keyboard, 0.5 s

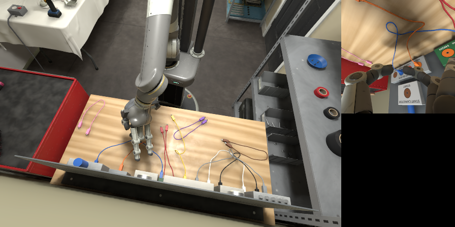R -153 680 257, -39 87 -29, 54 -4 -84, 21, tips 0 -23 158, 30 124 158, 0 21 160, -30 125 157. Base. Camera 1666, 3 89 46, 100 -3 0

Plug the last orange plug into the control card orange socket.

> d11 f8 w43 e34 l1 x1
